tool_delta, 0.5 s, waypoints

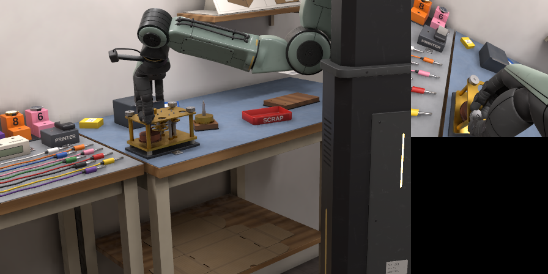R -163 398 1536, 0 100 0, -21 0 98, 13, tips 20 39 148, 31 72 150, 7 71 149, -13 49 72. Base. Camera 510, -1 29 96, 100 4 0

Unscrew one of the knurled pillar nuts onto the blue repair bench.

R499500501500500419487t501524492i498487495m500491496r500502496 B500500501
